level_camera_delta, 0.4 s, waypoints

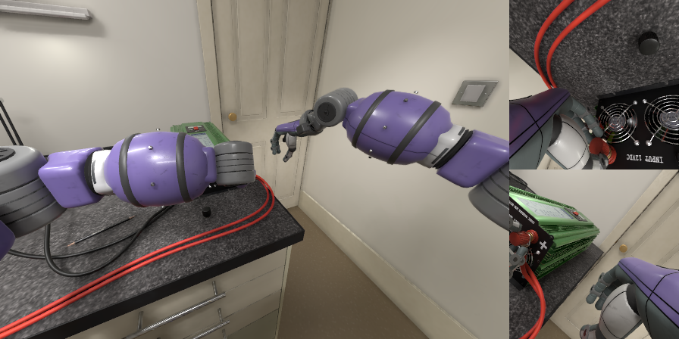R 86 220 508, -10 97 23, -53 -25 81, 29, tips 15 25 124, 24 70 126, 6 69 125, -10 40 66. L -75 230 456, -41 1 91, -49 -85 -21, 23, tips 15 -27 124, 24 -64 125, 5 -65 125, -10 -42 57. Base. Head 0 29. Camera 346, 0 48 88, 100 0 0

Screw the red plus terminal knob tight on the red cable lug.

R500499500500500500501t500501500i500500500m500499500r500500500 L499501500540501411492t500496500i500504500m501504500r500501509 B500500500
